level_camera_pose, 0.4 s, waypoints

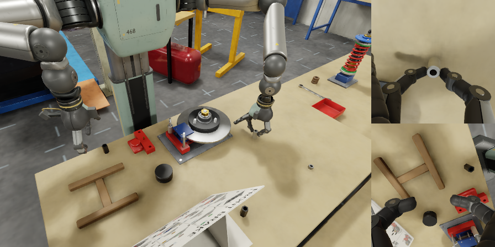R -309 515 479, -1 100 0, -15 0 99, 47, tips 0 -33 129, 23 103 129, 0 32 130, -23 102 129. L 316 662 687, 1 100 1, 68 0 -73, 17, tips 0 19 144, 23 -92 138, 0 -16 146, -23 -93 137. Base. Camera 707, 1 67 74, 100 -1 0
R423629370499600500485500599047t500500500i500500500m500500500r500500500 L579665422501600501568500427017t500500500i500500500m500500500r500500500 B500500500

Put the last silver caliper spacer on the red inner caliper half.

R423629370499600500485500599048r500501499 L577658421501600501568500427001t500493498i500509505m500510496r500509506
